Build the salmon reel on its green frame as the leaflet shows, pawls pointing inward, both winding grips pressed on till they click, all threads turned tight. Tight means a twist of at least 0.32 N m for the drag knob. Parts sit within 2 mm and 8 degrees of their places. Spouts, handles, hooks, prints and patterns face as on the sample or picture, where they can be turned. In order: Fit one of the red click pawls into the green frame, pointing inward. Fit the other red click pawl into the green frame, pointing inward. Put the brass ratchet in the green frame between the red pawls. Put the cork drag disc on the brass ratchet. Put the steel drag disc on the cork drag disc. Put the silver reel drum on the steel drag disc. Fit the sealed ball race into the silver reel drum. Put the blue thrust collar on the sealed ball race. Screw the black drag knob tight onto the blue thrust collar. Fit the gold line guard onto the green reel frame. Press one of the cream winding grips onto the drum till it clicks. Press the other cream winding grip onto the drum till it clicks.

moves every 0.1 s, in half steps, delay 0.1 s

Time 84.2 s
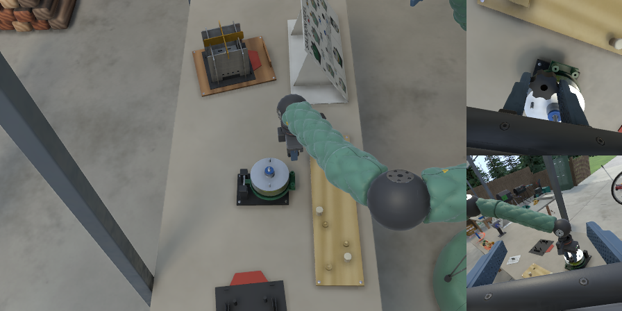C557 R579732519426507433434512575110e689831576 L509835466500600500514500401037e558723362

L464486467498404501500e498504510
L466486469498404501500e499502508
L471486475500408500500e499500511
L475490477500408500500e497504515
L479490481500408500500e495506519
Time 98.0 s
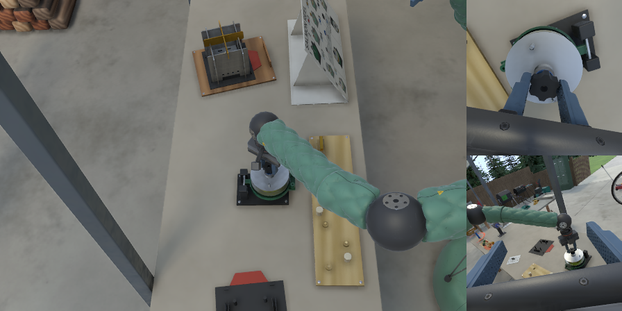C557 R579733519426507433434512575110e689831575 L491839456500600500425500567036e559736358

L503496503500608500500
L504496502500606500500e497516521
L504496502500608500500
L504496502500608500500e497516521
L504496502500606500500
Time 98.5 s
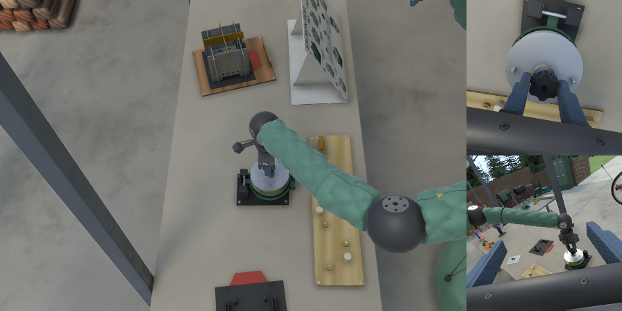C557 R579732519426507433434512575110e689831575 L491839456500600500508500600036e559738357

L504496502500600500500e497518521
L504496502500562500500
hold
L503496500500504500500
hold
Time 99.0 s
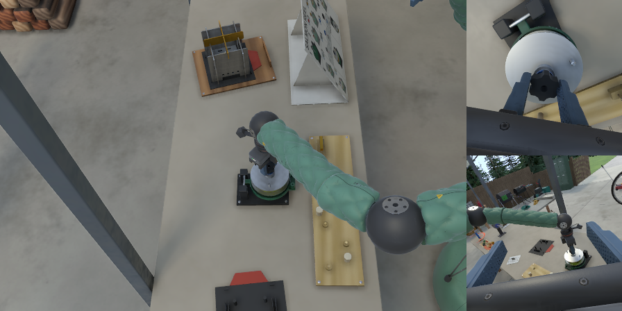C557 R579732519426507433434512575110e689831576 L491839456500600500569500573036e559739357

hold
L503496500500500500511
hold
hold
hold
L503496500500492500500
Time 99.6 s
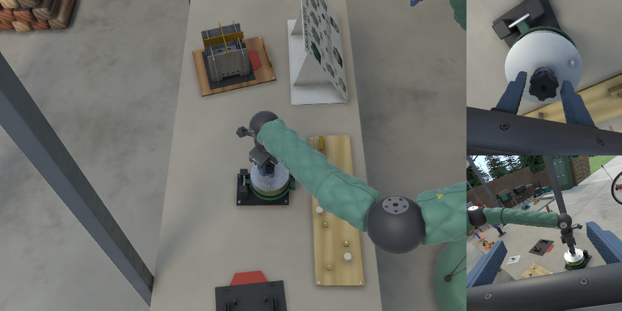C557 R579732519426507433434512575110e689831576 L491839456500600500569500572047e559739357

L503496500500454500500
L503498497500414500500e497508521
L503498497500398500500
L503496500500394500500e495506525
L503496500500394500500
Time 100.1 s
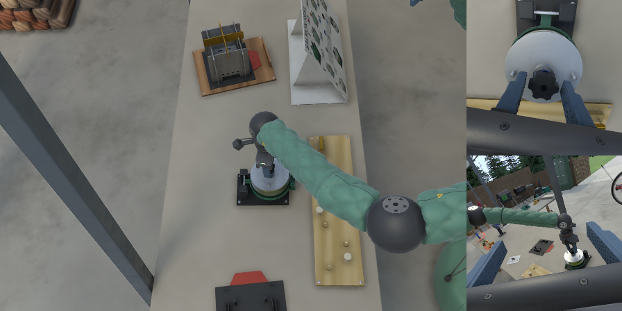C557 R579732519426507433434512575110e689831575 L491839456501600500512500599047e559738357

L503494500498392501500e497502524
L502496499498392501500
L503496500500392500500e497504524
L504500499500392500500
L503496500500392500500e495508525
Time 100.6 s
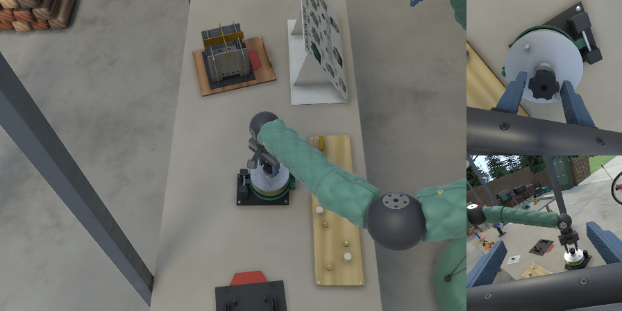C557 R579733519426507433434512575110e689831575 L491839456500600500421500562047e559736358

L502496499500394500500
L502496499500392500500e495506525
L503496497500392500500
L504494499500394500500e495502525
L503496500500394500500
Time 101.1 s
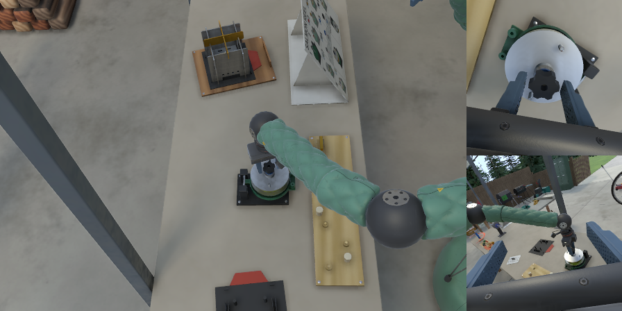C557 R579733519426507433434512575110e689831575 L491839456500600500406500466047e559735358

L503496500500394500500e495502525
L504498499500394500500
L501494502500394500500e495508525
L503496500500394500500
Re496502495 L503496500500394500500e495502528
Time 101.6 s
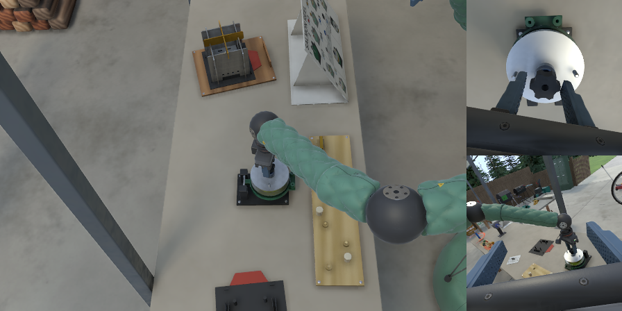C557 R579732519426507433434512575110e689831576 L491839456500600500470500405047e558732360

L504498499500392500500
L503494500500392500500e496500527
L503498500500392500500
L501496502500394500500e495504531
L502496499500392500500
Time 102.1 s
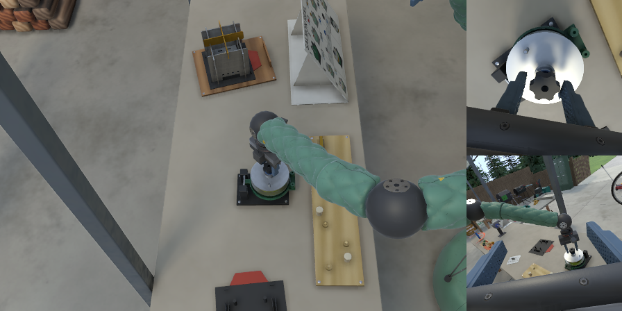C557 R579732519426507433434512575110e689831575 L491839456500600500572500431047e558729361

L502496499500390500500e496504527
L503498497500394500500
L503494500500400500500e495502531
L503496500500440500500
L503496500498480501500
